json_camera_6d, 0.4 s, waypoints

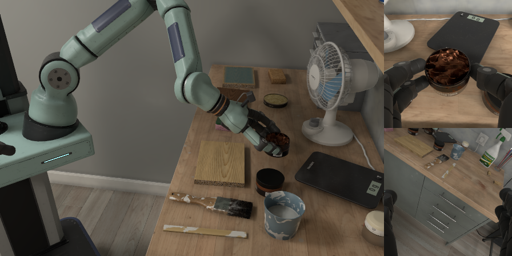R -392 68 729, 88 34 32, 26 22 -94, 152, tips 0 -92 177, 15 90 178, -15 90 178. L 231 36 1049, 82 51 26, -5 52 -85, 63, tips 0 43 177, 15 -42 178, -15 -41 178. Camera 670, 0 -86 -52
{"right": {"position": [-0.392, 0.068, 0.729], "rotation": [0.392, -0.914, -0.107, 0.260, 0.221, -0.940], "gripper": 0.152, "thumb": [0.000, -0.092, 0.177], "index": [0.015, 0.090, 0.178], "middle": [-0.015, 0.090, 0.178]}, "left": {"position": [0.231, 0.036, 1.049], "rotation": [0.572, -0.686, -0.450, -0.055, 0.516, -0.855], "gripper": 0.063, "thumb": [0.000, 0.043, 0.177], "index": [0.015, -0.042, 0.178], "middle": [-0.015, -0.041, 0.178]}}

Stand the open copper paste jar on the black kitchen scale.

{"right": {"position": [-0.392, 0.068, 0.729], "rotation": [0.392, -0.914, -0.107, 0.260, 0.221, -0.940], "gripper": 0.152, "thumb": [0.000, -0.092, 0.177], "index": [0.015, 0.090, 0.178], "middle": [-0.015, 0.090, 0.178]}, "left": {"position": [0.360, 0.059, 1.009], "rotation": [0.557, -0.636, -0.534, -0.215, 0.510, -0.833], "gripper": 0.048, "thumb": [0.000, 0.029, 0.174], "index": [0.015, -0.031, 0.176], "middle": [-0.015, -0.030, 0.177]}}
